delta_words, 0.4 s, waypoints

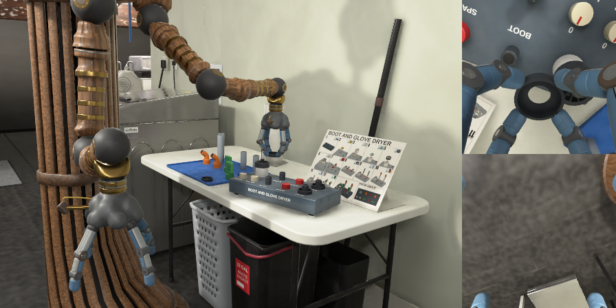R -260 455 901, 0 100 0, 58 0 82, 195, tips 0 -110 179, 109 0 179, 0 109 179, -109 0 179. L 196 361 1801, 0 100 0, -90 0 -44, 52, tips 0 36 178, 35 1 178, 0 -35 178, -36 0 178. Base. Camera 547, 0 20 98, 100 -2 0

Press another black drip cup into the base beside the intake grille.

R away 1 ccw 1t500500500 L right 36 down 46 near 36 cw 1 close 14t500492497i490500496m500511495r511499496 B500500500
